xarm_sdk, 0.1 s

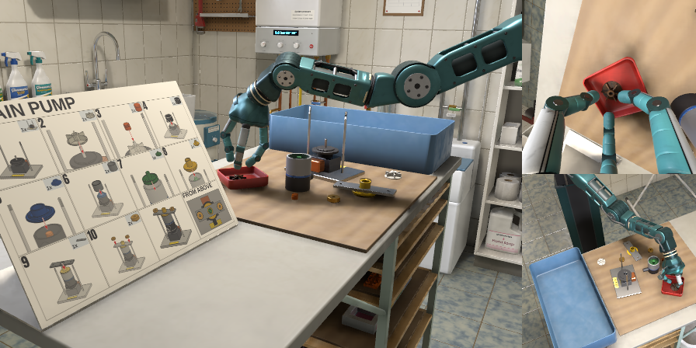R 632 389 66, 17 12 -98, -97 -16 -19, 34, tips 0 -26 152, 21 12 152, -22 13 152. Base. Camera -196 1160 371, 67 -68 -29, -71 -70 2
arm.set_servo_cartesian([631.8, 389.2, 65.7, -169.1, 5.2, -79.9])
arm.set_gripper_position(196)
arm.move_thumb(0.0, -25.6, 152.5)
arm.move_index(21.4, 12.4, 152.5)
arm.move_middle(-22.1, 12.8, 152.1)
base.move(0.0, 0.0, 0.0)

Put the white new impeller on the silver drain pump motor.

arm.set_servo_cartesian([631.1, 388.7, 69.6, -169.1, 5.2, -79.9])
arm.set_gripper_position(199)
arm.move_thumb(0.0, -25.6, 152.7)
arm.move_index(21.3, 12.4, 152.1)
arm.move_middle(-22.1, 13.1, 152.1)
base.move(-0.1, 0.0, 0.0)
